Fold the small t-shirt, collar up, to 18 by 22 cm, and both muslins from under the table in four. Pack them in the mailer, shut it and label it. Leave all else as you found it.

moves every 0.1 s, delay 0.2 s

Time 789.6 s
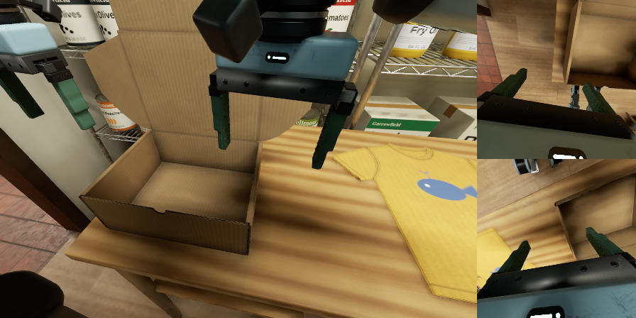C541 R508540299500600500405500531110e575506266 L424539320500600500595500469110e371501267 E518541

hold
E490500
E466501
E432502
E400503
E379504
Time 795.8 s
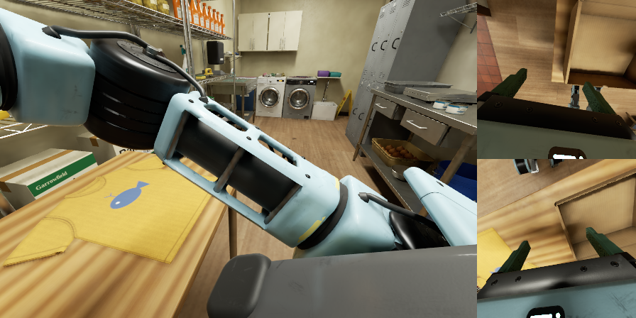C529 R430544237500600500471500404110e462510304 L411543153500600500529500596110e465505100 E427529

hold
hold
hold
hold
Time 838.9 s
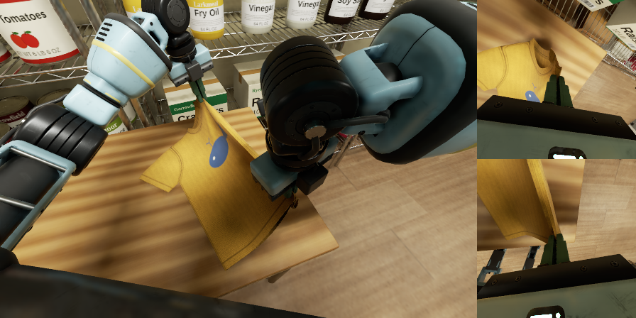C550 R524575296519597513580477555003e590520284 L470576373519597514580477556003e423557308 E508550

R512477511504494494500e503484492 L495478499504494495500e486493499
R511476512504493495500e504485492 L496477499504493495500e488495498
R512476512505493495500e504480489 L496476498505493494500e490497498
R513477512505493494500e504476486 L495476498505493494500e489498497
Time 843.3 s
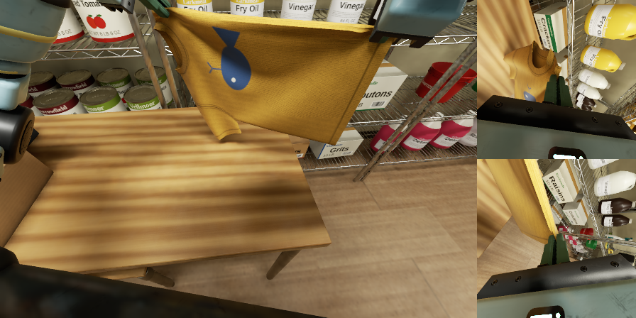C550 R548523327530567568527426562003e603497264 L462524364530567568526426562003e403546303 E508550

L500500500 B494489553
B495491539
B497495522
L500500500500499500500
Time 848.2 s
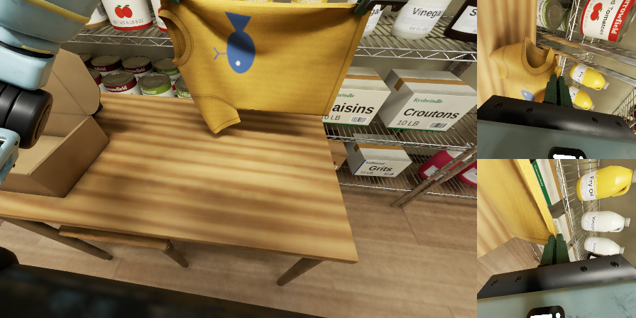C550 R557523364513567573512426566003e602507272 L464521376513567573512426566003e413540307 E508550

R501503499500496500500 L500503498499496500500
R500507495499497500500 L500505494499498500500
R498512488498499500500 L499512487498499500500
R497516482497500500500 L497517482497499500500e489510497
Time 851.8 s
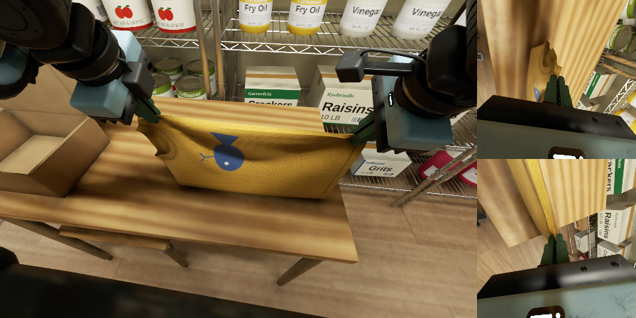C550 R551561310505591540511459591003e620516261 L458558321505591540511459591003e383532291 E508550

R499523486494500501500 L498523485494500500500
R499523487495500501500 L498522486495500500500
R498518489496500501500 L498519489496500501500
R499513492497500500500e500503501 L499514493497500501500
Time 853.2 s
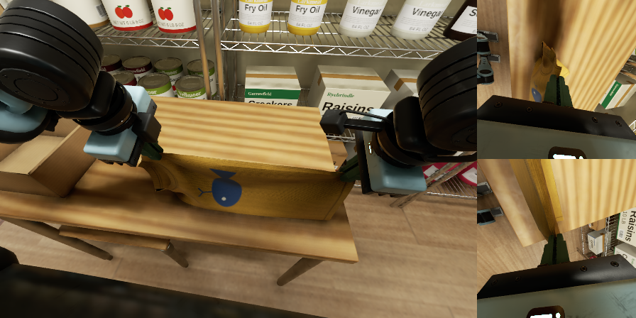C550 R550575303503596529511470595003e621522262 L457572314504596529511470595003e381539291 E508550

R501512513495500500500 L502513514495500501500e504505504
R501513513495500500500 L502514513495500501500
R501513513495500501500 L501514513496500500500
R502513514496500501500 L501515514496500500500
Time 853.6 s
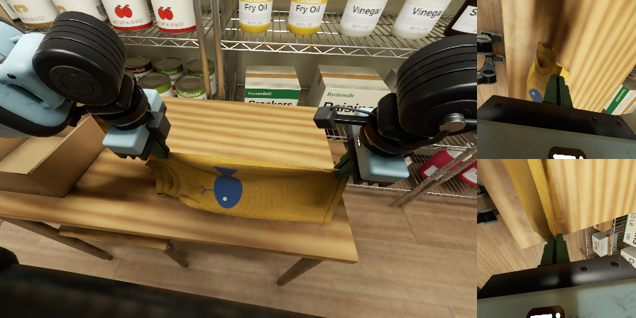C550 R550580308503597522512478597003e619525265 L458578319502598522511478597003e383541292 E508550

R502512514497500500500 L502514514497500501500
R502512514497500500500 L502514513497500501500
R502513514 L502514513497500500500
R502513514498500501500e496504505 L502514514497500500500
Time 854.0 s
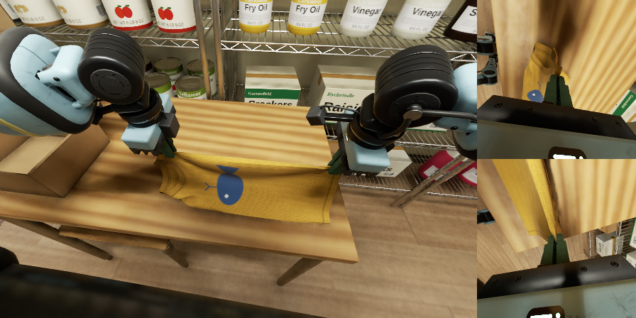C550 R551586314502599517512483598003e617528268 L458584325502599517511483598003e385544294 E508550

R501513514497500501500 L501514514498500500500
R502513514497500500500 L501514514498500500500
R502514514497500500500 L502514513497500500500
R501513514497500500500 L502514513497500501500
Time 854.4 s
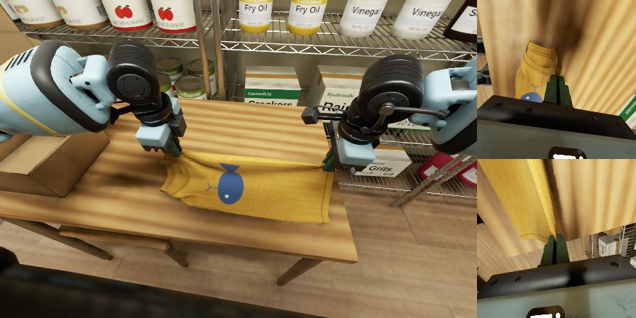C550 R552592321502599513512487598003e615531271 L459590331502599513512487598003e388547295 E508550

R502513514497500501500 L502514513497500501500
R502513514497499501500 L502514513497500500500
R502514514497500500500 L501514513497500500500
R501514514498500500500 L501514514498500501500
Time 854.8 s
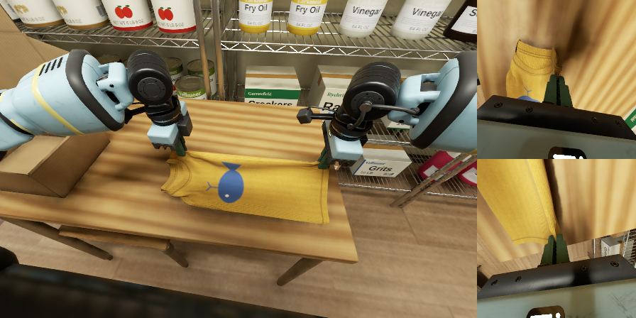C550 R553598327501600508511492599003e612534274 L460596337501600508512492599003e391550298 E508550

R501514514498500500500 L502514514498500501500
R502514514497500500500 L502514513497500500500
R502514514497500501500 L502514513497500500500e510502505
R502514514497500501500 L501514513497500500500
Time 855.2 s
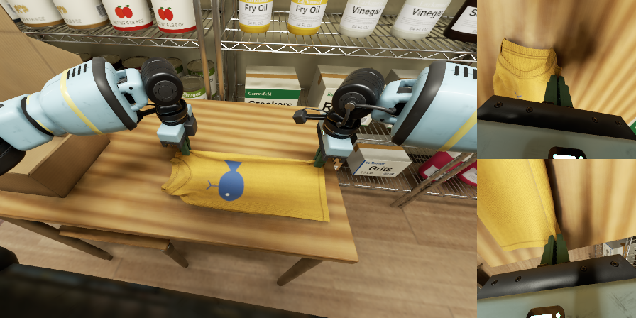C550 R553604333501600504511496599003e608538278 L460603343500600504512496599003e395553300 E508550

R502511512498500500500 L501511511498500500500
R501508508 L501509507
R500504504499500500500 L501504504
hold
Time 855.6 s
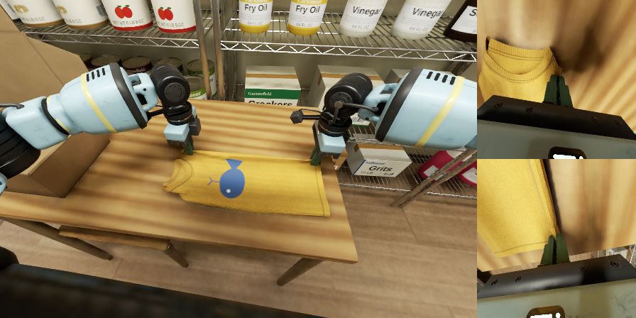C550 R554609337500600500512500599003e604541280 L461608347500600500512500599003e399554301 E508550

R500500500500500500500
hold
L499500500499500501500
hold
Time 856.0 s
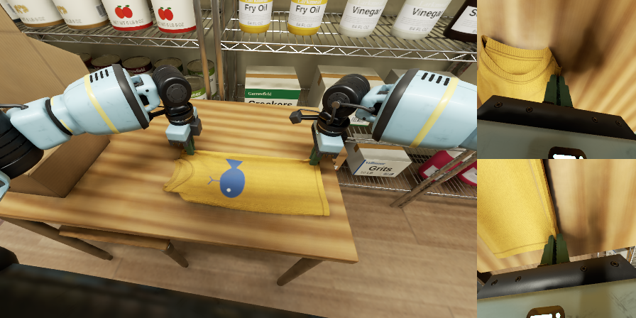C550 R554609338500600500511500599003e604541281 L461608348500600501512499599003e399554301 E508550

hold
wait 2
R501500501 L500501501
R501501502 L501502502
R500503504 L501504504
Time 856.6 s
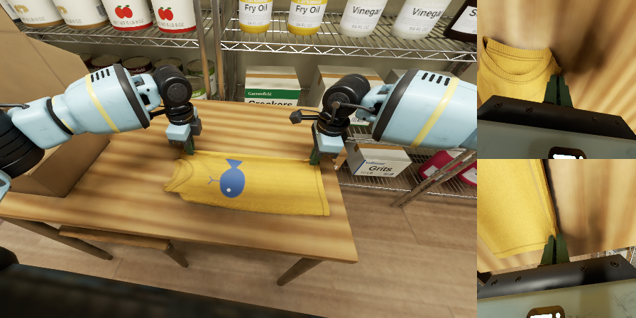C550 R554609338500600500511500599003e604541281 L461608348500600500512500599003e400554302 E508550

R500504504 L501505505
R500504504 L500505505
R501504505 L500505505
R501503504 L501504504
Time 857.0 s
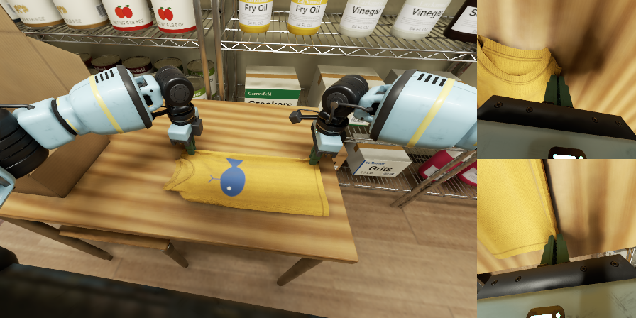C550 R554610340500600500511500599003e603542281 L461610350500600500512500599003e401555302 E508550

R500502503 L501503503
hold
hold
hold
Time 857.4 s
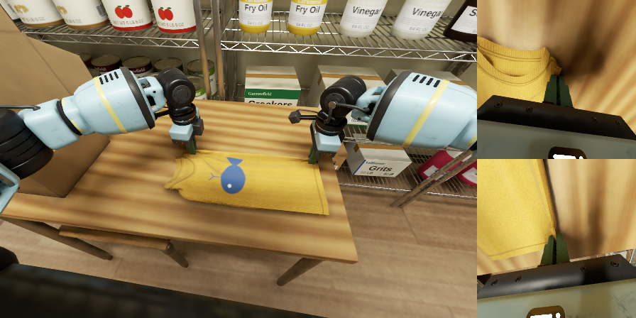C550 R554611341500600500511500599003e602543282 L461611351500600500512500599003e402555302 E508550

R501500502500500500513 L500500503500500500513
R501500505500500500525 L500500505500500500525
R501500506 L501500506
R500500505 L501499505
hold
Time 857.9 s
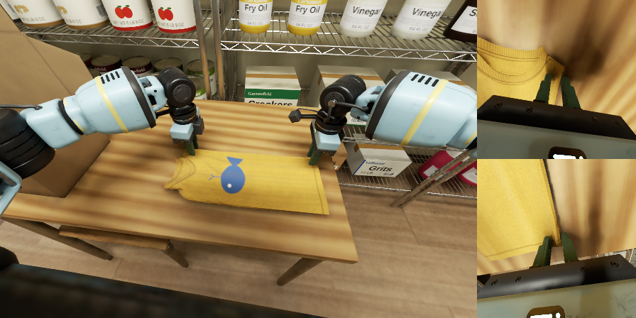C550 R555611343500600500511500599028e601543282 L461611352500600500512500599028e403555303 E508550

R500498501500500500512 L500498501500500500512
R500490501 L500492502
R500481502 L501483503
R500473502 L501474502
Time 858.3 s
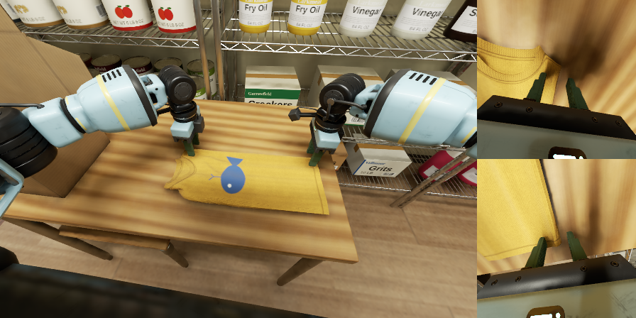C550 R555610343500600500511500599040e600542283 L462609354500600500512500599040e404555303 E508550

R500470501 L500470501
R501479501e500487499 L500480500
R500493500 L500493500500500500503
hold
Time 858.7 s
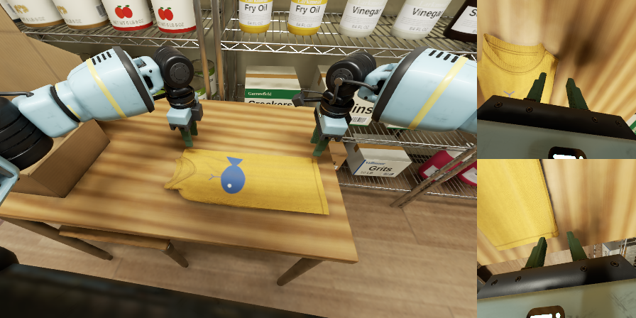C550 R555599344500600500512500599040e600537282 L462599354500600500512500599040e404550304 E508550

L500500501
hold
hold
R498500501500504500503 L501500494500503500500e497498499
R496500501500508500500 L501500488500508500500e494497498
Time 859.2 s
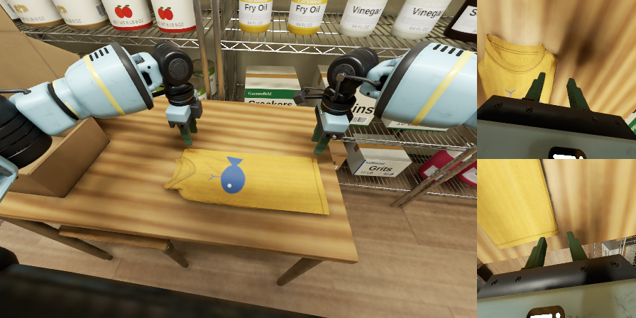C550 R555599344500600500512500599040e600536282 L462599354500600500512500599043e404550304 E508550

R493500501500512500500 L502500482501512500500e490499496
R491500501500516500500 L504500477501515501500e492500497
R489500502500517500500 L506501475500517501500e493501497
R488500502500517500500 L507500476500518501503e494501497
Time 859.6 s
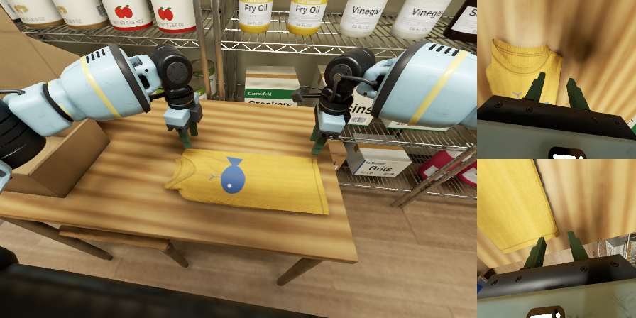C550 R552599345500600500525500597043e598536283 L463599348500600501525499597043e401550303 E508550

R487500501500517500503 L508500477500518501500e496500498
R486500501500518500500 L509500477500517501500e498499499
R485500501500518500500 L510500478500517501500
R485500501500517501500 L511500479500517501500
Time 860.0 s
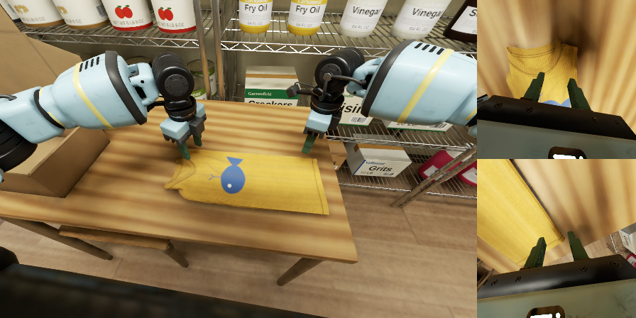C550 R547599345500600500549500587046e594536285 L466599338498600502549499587046e399550302 E508550

R484500500500517501500 L513500480500518500500
R484500500500517500503 L513500481500518500503
R483500500500517500500 L514500482500517501500
R482500501500517500500 L514501483500517501503
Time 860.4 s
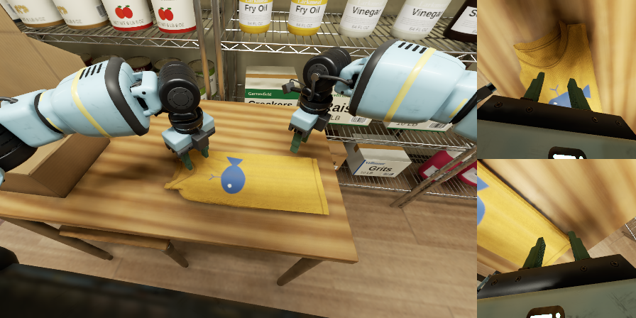C550 R541599345500600500570500571049e590536287 L471599329498600503570499571046e400550302 E508550

R482500501500518500500 L516500485501517501500
R481500500500518500500 L517500486501517501500
R478500499499517500500 L520500486500518500500
R475501499498517499500 L523501486500518500500e516498506
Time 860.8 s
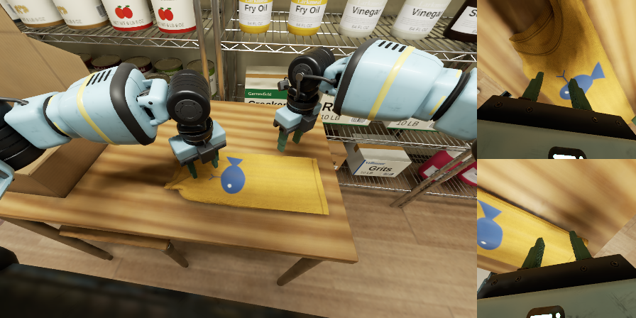C550 R533599346500600500586500551049e584536289 L477599323497600505586500551050e405551304 E508550

R471502499497517499500 L526502486501517500500e522497507
R468503498497517500500 L529502485501517500500
R467503497498517500500 L530502486501517500500
R469503497498517500500 L529503487501517500500
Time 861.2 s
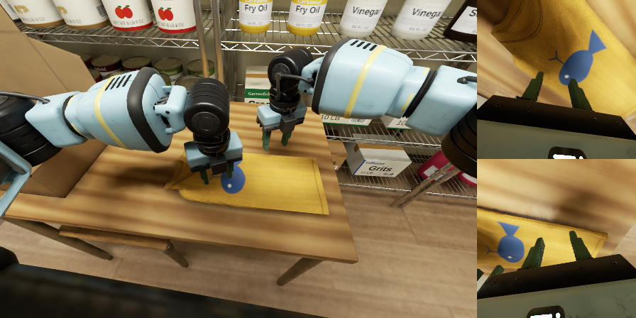C550 R521600345501600496596500527049e573537292 L488600316498600506596500527050e414550307 E508550

R473504497498517500500 L525505489501517500500
R478506497498516499500 L520506491501516500500
R485510498498514499500 L513509495501514500500
R492513499498511500500 L507513497501511500500
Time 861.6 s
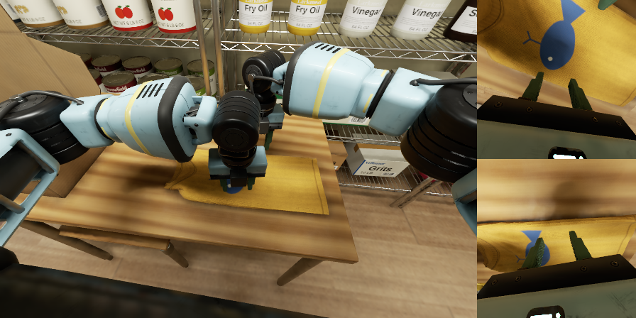C550 R509601344500600493600501502049e562538293 L499601311500600508600500502050e424551309 E508550

R498516500499506500500 L502517499500506500500
R500517500500502500500 L500517500
R500512500 L500511500
L500504500
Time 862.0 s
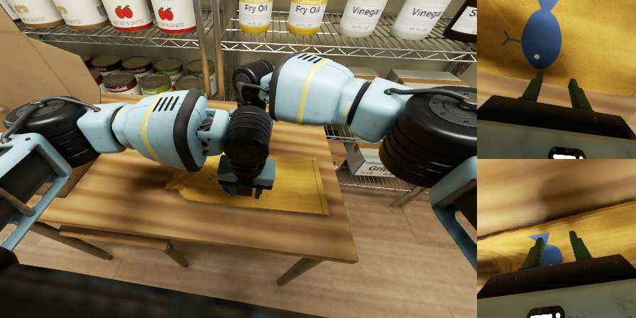C550 R506607343499600491599500489049e559542293 L502607310501600509599500489050e425555309 E508550

hold
hold
L500501500
R500502500 L500502500
R500504500 L500503500
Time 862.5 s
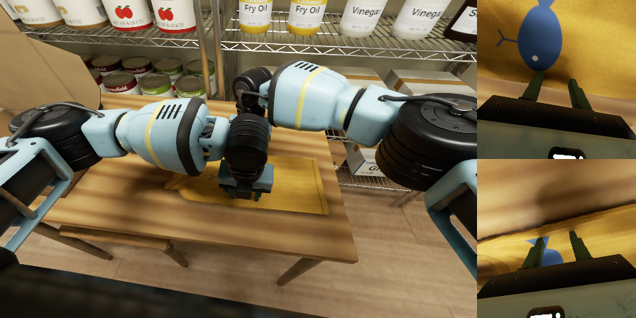C550 R506609343499600491599500489049e559543293 L502609310501600509599500489050e425556308 E508550

R500504500 L500503500
R500504500 L500504501
R500504500 L500504501
R500504500 L500504500
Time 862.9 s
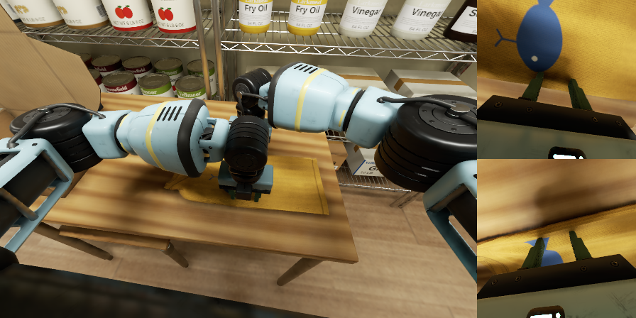C550 R506610343499600491599500489049e559544293 L502611310501600509599500489050e425556308 E508550

R500504499 L500503500
R500504499 L500503500
R500504500 L500504501
R500504500 L500504501
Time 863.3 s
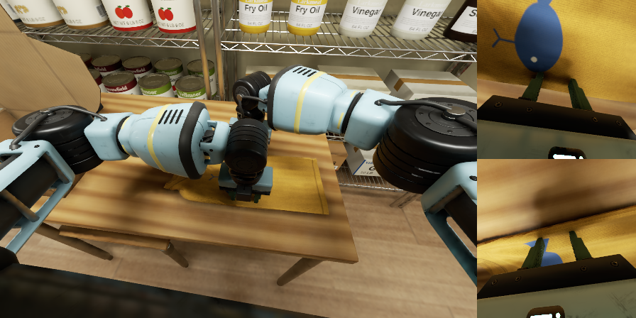C550 R506612343499600491599500489049e559545293 L502612311501600509599500489050e425557308 E508550

R500504500 L500504500
R500504499 L500504500
R500504500 L500504500
L500504500
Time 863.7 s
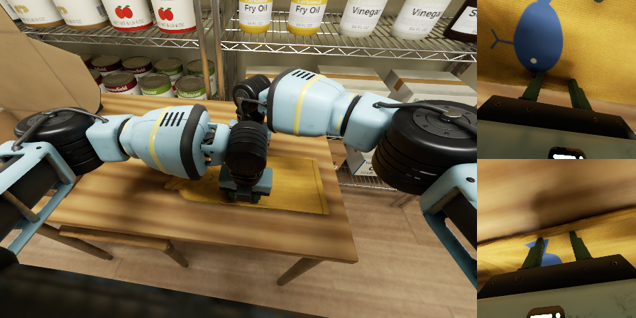C550 R506614343499600491599500489049e559545293 L502614311501600509599500489050e425558308 E508550

hold
R501503500
hold
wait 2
R501503500500500500493 L500504500500501500493
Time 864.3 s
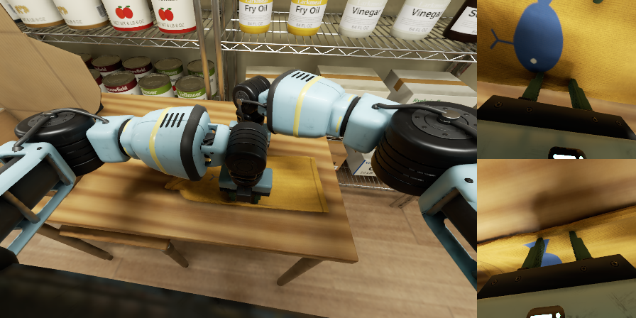C550 R506614343499600492599500489049e559546293 L502614311501600509599500489050e425558308 E508550

hold
hold
hold
R500504500499500500493 L500504500499500500492
hold
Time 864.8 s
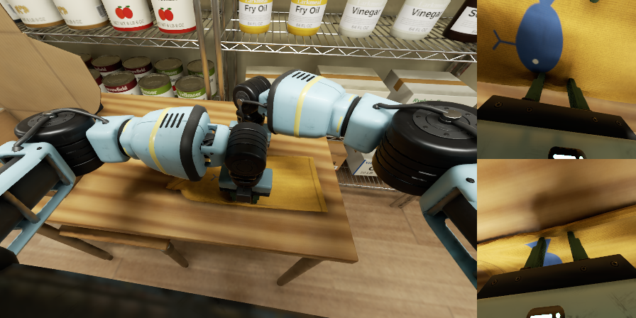C550 R506614343499600492599500489042e560546293 L502614311501600509599500488043e425558308 E508550

hold
R500504500500500500500
R500504500500500500492 L499503500500500500493
hold
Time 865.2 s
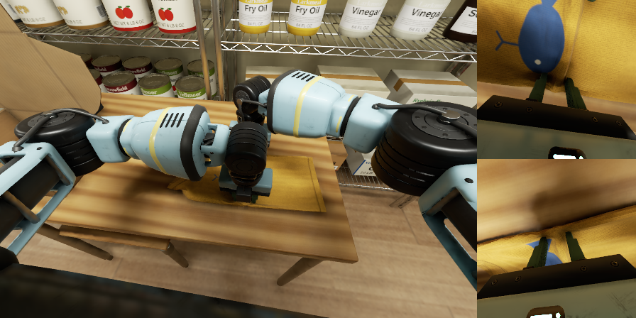C550 R506614343499600492599500489036e559546293 L502614311501600509599500488036e425558308 E508550

L500504500
hold
R500503500500500500492 L499504500499499501492
hold
R501504501 L500504500500500500500
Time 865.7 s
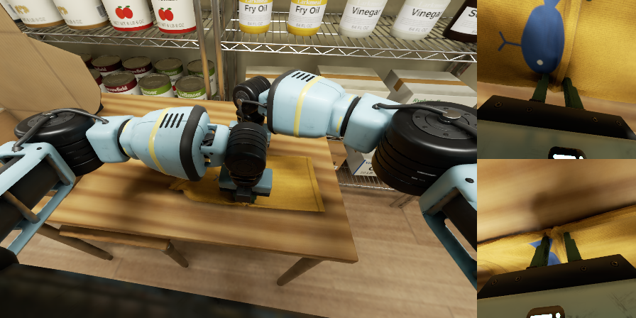C550 R506614343499600492599500489023e559546293 L502614311501600509599500488024e425558308 E508550

hold
R500504500499500500492 L499504500499500500492
hold
hold
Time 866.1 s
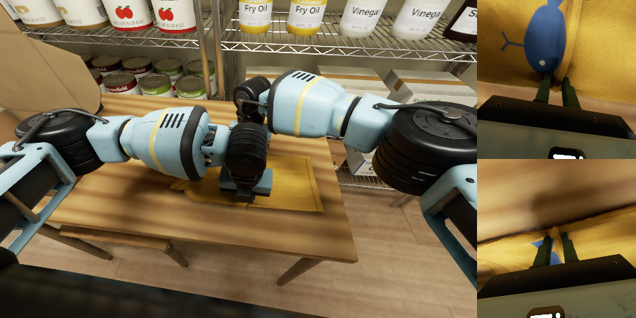C550 R506614343499600492599500489016e559546293 L502614311501600509599500488016e425558308 E508550

hold
R501504500500500500493 L500504501500500500494
hold
hold
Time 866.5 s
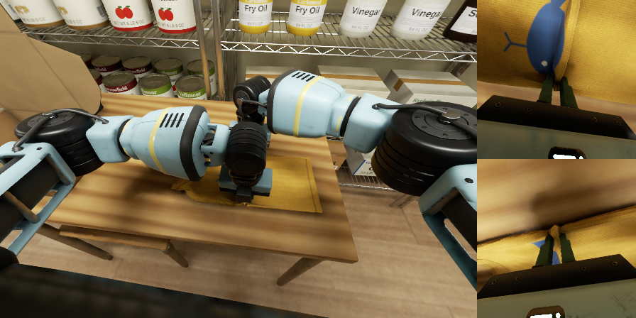C550 R506614343499600492599500489009e560546293 L502614311501600509599500488009e425558308 E508550

hold
R500504500499500500495 L500504500500500501495
R500504500499500500495 L500504500500500501495
hold
L499504500499500500500
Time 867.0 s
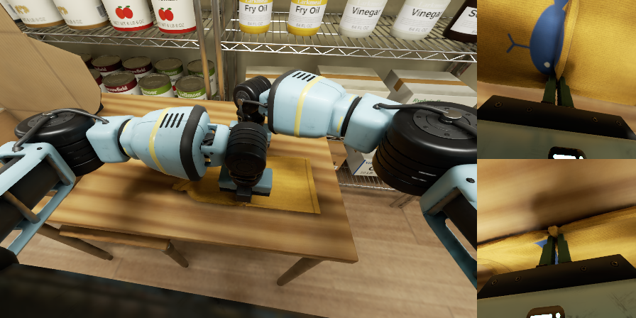C550 R506614343499600491599500488007e559546293 L502614311501600509599500488006e425558308 E508550

hold
hold
hold
R500500500500500499500 L499500500
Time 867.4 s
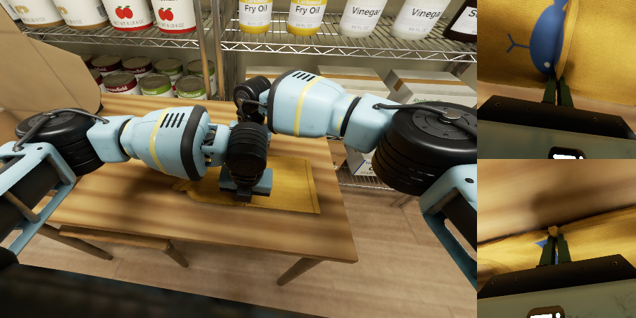C550 R506614343499600491599500489007e559546293 L502614311501600509599500488006e425558308 E508550

R500495501 L499495500
R500488501 L500488500
R500481500 L500482500
R501479500 L500480500
R500480500500500501500 L499480500500500501500
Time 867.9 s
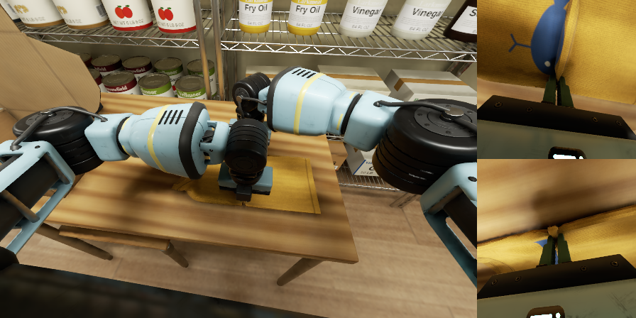C550 R506610343499600491599500489007e560543293 L502610311501600509599500489005e425556308 E508550

R499480500500500502500 L499480500500500502500
R498479500500500502500 L499480499500500502500
R498479500501501503500 L498480500500500503500
R498479500500501503500 L498480500500500503500
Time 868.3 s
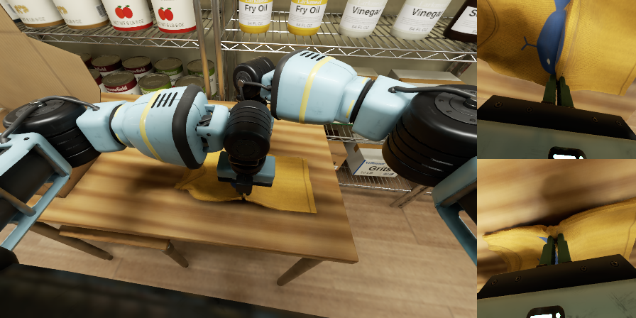C550 R506602343497600491599502489007e561539293 L502601311499600509599502488005e426551309 E508550

R498479501500500503500 L498479500500499503500
R497480501500500502500 L497479501500499503500e503483501
R497480500500500503500 L497480501500500503500e501477501
R496480500501500503500 L496480500501500503500e501474500
